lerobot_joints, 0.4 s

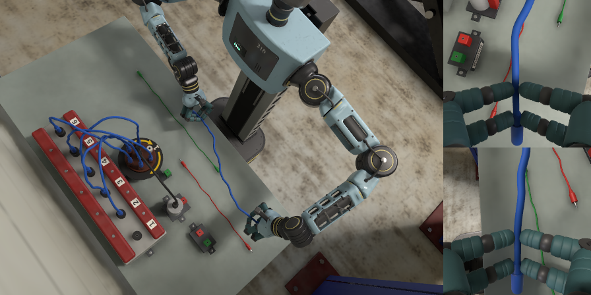R joints 48 48 -88 132 48 -48 93, 298 17 84, 9 63 -77, 99 -15 0, 3, tips 18 -9 109, 19 10 109, -19 10 109, -19 -10 108. L joints 58 94 -73 98 117 -67 12, 405 424 148, 12 -43 -89, -96 -29 1, 3, tips 19 9 109, 19 -10 109, -19 -10 108, -19 10 109. Torso joints 757. Base. Camera 721 334 1263, -33 -14 -93, -76 63 17
{"right_j1.pos": 48.2, "right_j2.pos": 48.1, "right_j3.pos": -87.8, "right_j4.pos": 131.6, "right_j5.pos": 47.9, "right_j6.pos": -47.6, "right_j7.pos": 93.3, "right_grip.pos": 3, "right_thumb_x.pos": 18.5, "right_thumb_y.pos": -9.4, "right_thumb_z.pos": 108.6, "right_index_x.pos": 18.6, "right_index_y.pos": 10.1, "right_index_z.pos": 108.8, "right_middle_x.pos": -18.6, "right_middle_y.pos": 10.3, "right_middle_z.pos": 108.5, "right_ring_x.pos": -18.6, "right_ring_y.pos": -10.1, "right_ring_z.pos": 108.4, "left_j1.pos": 57.7, "left_j2.pos": 94.0, "left_j3.pos": -73.2, "left_j4.pos": 97.8, "left_j5.pos": 117.2, "left_j6.pos": -67.0, "left_j7.pos": 11.7, "left_grip.pos": 3, "left_thumb_x.pos": 18.6, "left_thumb_y.pos": 9.1, "left_thumb_z.pos": 108.9, "left_index_x.pos": 18.6, "left_index_y.pos": -10.3, "left_index_z.pos": 108.8, "left_middle_x.pos": -18.6, "left_middle_y.pos": -10.0, "left_middle_z.pos": 108.4, "left_ring_x.pos": -18.6, "left_ring_y.pos": 10.4, "left_ring_z.pos": 108.5, "t1.pos": 756.7, "forward.pos": 0.0, "left.pos": 0.0, "turn_left.pos": 0.0}

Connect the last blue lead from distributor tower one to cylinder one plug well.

{"right_j1.pos": 48.3, "right_j2.pos": 60.6, "right_j3.pos": -90.1, "right_j4.pos": 131.7, "right_j5.pos": 66.6, "right_j6.pos": -18.1, "right_j7.pos": 71.4, "right_grip.pos": 0, "right_thumb_x.pos": 18.5, "right_thumb_y.pos": -0.9, "right_thumb_z.pos": 102.1, "right_index_x.pos": 18.6, "right_index_y.pos": -3.4, "right_index_z.pos": 98.3, "right_middle_x.pos": -18.6, "right_middle_y.pos": -2.1, "right_middle_z.pos": 99.0, "right_ring_x.pos": -18.6, "right_ring_y.pos": 2.4, "right_ring_z.pos": 98.9, "left_j1.pos": 60.3, "left_j2.pos": 86.5, "left_j3.pos": -69.2, "left_j4.pos": 91.5, "left_j5.pos": 126.1, "left_j6.pos": -63.7, "left_j7.pos": 18.8, "left_grip.pos": 0, "left_thumb_x.pos": 18.6, "left_thumb_y.pos": 0.6, "left_thumb_z.pos": 102.4, "left_index_x.pos": 18.6, "left_index_y.pos": 3.1, "left_index_z.pos": 98.3, "left_middle_x.pos": -18.6, "left_middle_y.pos": 2.4, "left_middle_z.pos": 98.5, "left_ring_x.pos": -18.6, "left_ring_y.pos": -1.9, "left_ring_z.pos": 99.1, "t1.pos": 756.7, "forward.pos": 0.0, "left.pos": -0.1, "turn_left.pos": 0.0}
